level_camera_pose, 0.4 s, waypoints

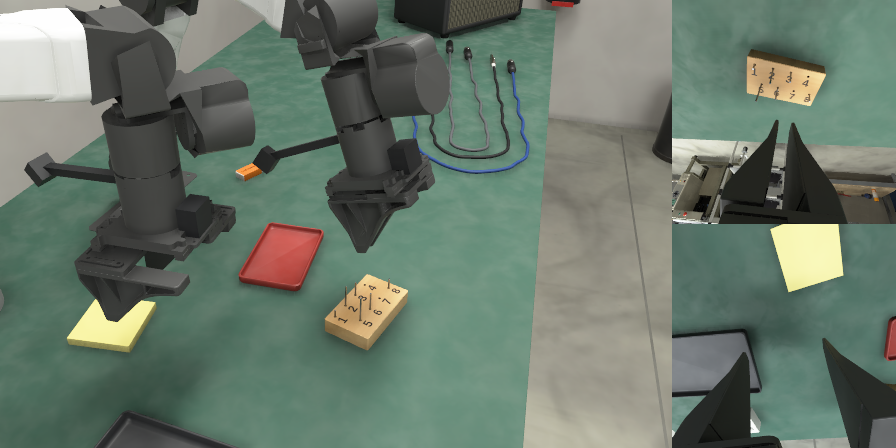R -204 409 476, 1 100 -4, 26 3 96, 75. L 33 416 569, 28 94 -19, 53 1 85, 13. Camera 523, 0 57 82, 100 -1 0
R449602369501600496526503596075 L508604392528594481553501585013

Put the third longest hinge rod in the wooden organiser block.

L510609387533592478556500583013
